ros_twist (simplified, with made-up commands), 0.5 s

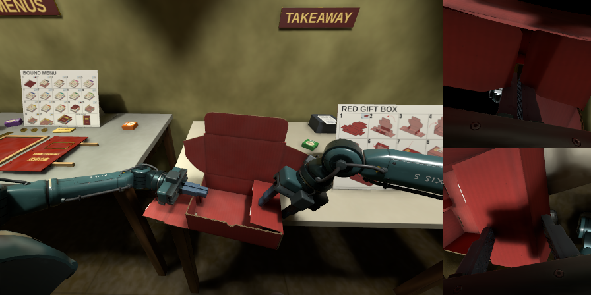R 415 -29 79, -2 45 -89, 7 -89 -45, 62. L 418 174 69, 7 -99 -9, 100 7 1, 3. Base. Head 17 34. Camera 113 25 455, 80 24 -56, 29 -96 0

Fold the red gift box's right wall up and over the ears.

right_twist: {linear: {x: 0.001, y: 0.018, z: -0.031}, angular: {x: -0.65, y: -0.13, z: -0.04}}
right_gripper: {position: 0.062}
left_twist: {linear: {x: 0.000, y: 0.000, z: 0.000}, angular: {x: 0.00, y: 0.00, z: 0.00}}
left_gripper: {position: 0.007}
cmd_vel: {linear: {x: 0.000, y: 0.000}, angular: {z: 0.000}}
head: {pan: 0.00, tilt: 0.00}
